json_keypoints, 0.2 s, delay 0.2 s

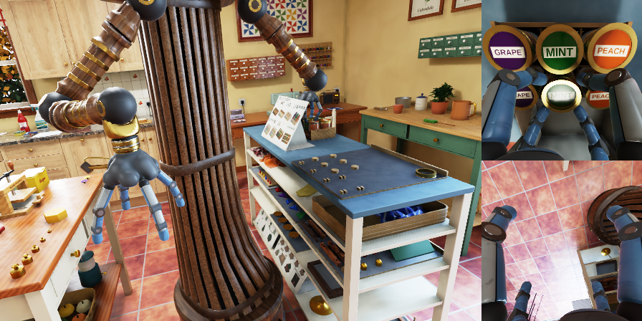R 376 -506 155, 0 0 -100, 0 100 0, 195, tips 0 -110 179, 109 0 179, 0 109 179, -109 0 179. L -48 836 118, 0 0 -100, 96 27 0, 77, tips 0 48 179, 48 0 179, 0 -48 179, -48 0 179. Base. Camera 1030 -733 505, -71 62 -33, 68 73 -9
{"right": {"points": [376.1, -506.5, 274.8, 375.9, -614.1, 154.7, 375.9, -398.7, 154.8], "thumb": [0.0, -109.6, 178.9], "index": [109.4, 0.0, 179.0], "middle": [0.0, 109.4, 179.0], "ring": [-109.4, 0.0, 179.0]}, "left": {"points": [-47.1, 835.8, 238.4, -1.0, 849.3, 118.2, -94.3, 822.7, 118.6], "thumb": [0.0, 48.3, 179.4], "index": [48.4, -0.1, 178.7], "middle": [-0.1, -48.3, 179.4], "ring": [-47.7, -0.2, 179.1]}, "base": [0.0, 0.0, 0.000]}

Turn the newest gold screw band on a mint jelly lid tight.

{"right": {"points": [376.3, -506.5, 274.7, 376.1, -614.1, 154.6, 376.1, -398.7, 154.8]}, "left": {"points": [-47.4, 835.3, 257.7, -1.2, 848.8, 137.5, -94.7, 822.1, 137.9], "thumb": [0.0, 48.0, 179.3], "index": [48.9, -0.1, 178.6], "middle": [-0.1, -48.4, 179.4], "ring": [-47.6, -0.2, 179.0]}, "base": [0.1, -0.1, 0.000]}
